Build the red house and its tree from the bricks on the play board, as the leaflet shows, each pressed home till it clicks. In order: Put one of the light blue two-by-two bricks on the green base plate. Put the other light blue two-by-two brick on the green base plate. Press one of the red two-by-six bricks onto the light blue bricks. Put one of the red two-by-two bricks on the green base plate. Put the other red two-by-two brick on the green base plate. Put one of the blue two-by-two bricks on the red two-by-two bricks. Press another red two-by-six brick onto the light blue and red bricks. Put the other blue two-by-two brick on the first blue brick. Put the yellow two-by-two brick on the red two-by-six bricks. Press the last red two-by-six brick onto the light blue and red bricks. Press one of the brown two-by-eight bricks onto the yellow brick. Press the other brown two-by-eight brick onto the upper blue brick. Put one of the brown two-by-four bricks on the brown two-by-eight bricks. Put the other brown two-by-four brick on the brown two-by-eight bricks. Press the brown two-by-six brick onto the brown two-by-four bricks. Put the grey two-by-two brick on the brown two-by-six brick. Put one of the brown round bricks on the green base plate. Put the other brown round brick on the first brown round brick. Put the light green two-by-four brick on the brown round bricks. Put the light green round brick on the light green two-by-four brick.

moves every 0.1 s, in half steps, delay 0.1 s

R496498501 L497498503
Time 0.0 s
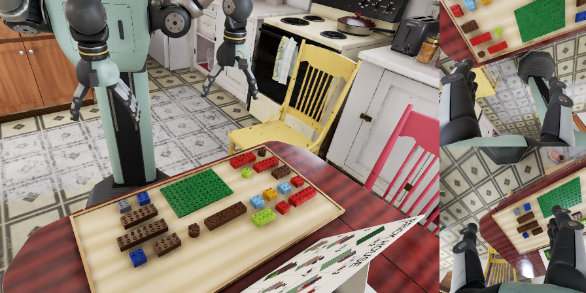C536 R434593406500600500599500517126t500425645i523574647m500574647r477574647e363507428 L513590443499600500402499482126t500576645i523426647m500426647r477426647e528500515

B501501505
R499498503 L498498501 B505502517
B510504533
B515505547
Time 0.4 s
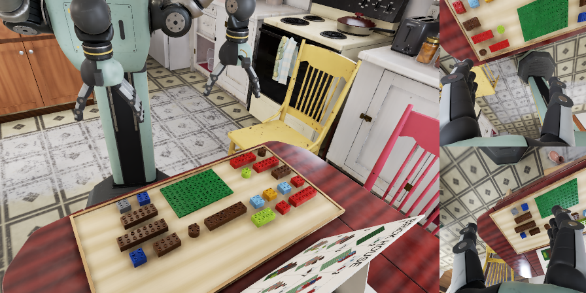C536 R441593406501600500598499522126t500425645i523574647m500574647r477574647e370507424 L518590447500600500403500477126t500576645i523426647m500426647r477426647e529500520

B518507558
R498500501 B520509566
B521509569
B520508565
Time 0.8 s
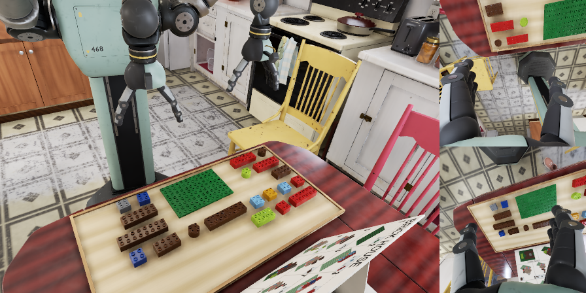C536 R468594408500600501592500540126t500425645i523574647m500574647r477574647e394507412 L536591462499600500409499459126t500576645i523426647m500426647r477426647e533500536

B518508561
B514506548
L494496502 B510504534
B505502519
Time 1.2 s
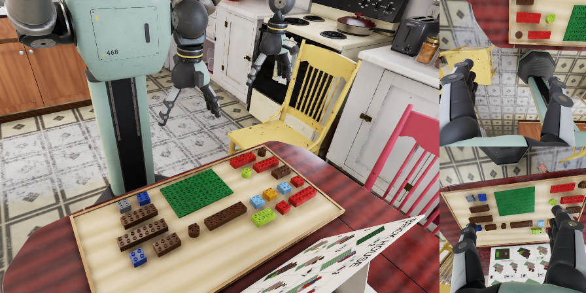C536 R489593413500600500585500553126t500425645i523574647m500574647r477574647e415507406 L548591477499600500416499446126t500576645i523426647m500426647r477426647e533500551

hold
hold
hold
hold
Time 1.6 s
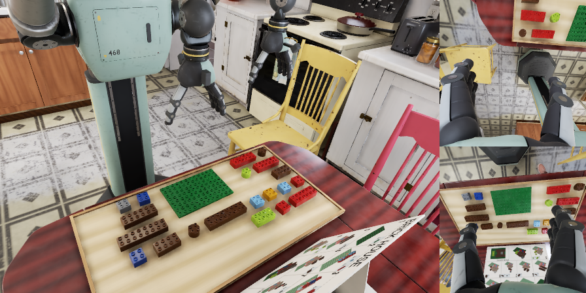C536 R490593414500600500584500554126t500425645i523574647m500574647r477574647e416507406 L547590479500600500417499445126t500576645i523426647m500426647r477426647e533500551

hold
hold
hold
hold
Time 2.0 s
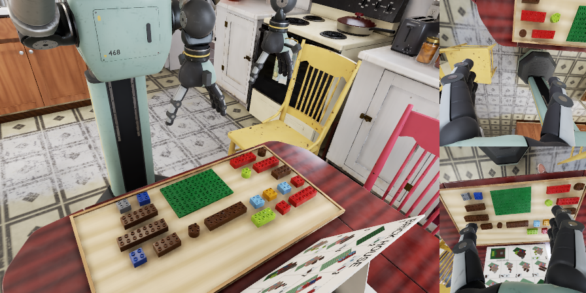C536 R490593414500600500584500554126t500425645i523574647m500574647r477574647e416507406 L548591479499600500417499445126t500576645i523426647m500426647r477426647e533500551

hold
hold
Li500498499r500498499
Li500491496r500491496
Li500483491r500483491
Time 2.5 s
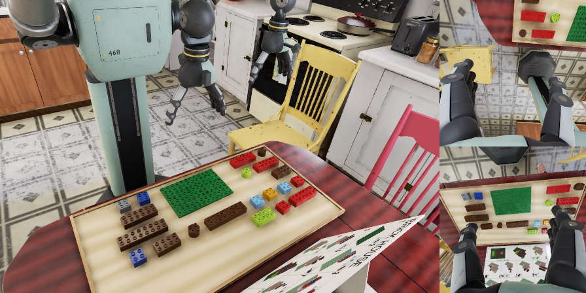C536 R490593414500600500584500554126t500425645i523574647m500574647r477574647e416507406 L548590478499600500417499445126t500576645i523423645m500426647r477423645e533500551

Li500481489r500481489
Li500481487r500481487
Li500486490r500486490
Li500492494r500492494
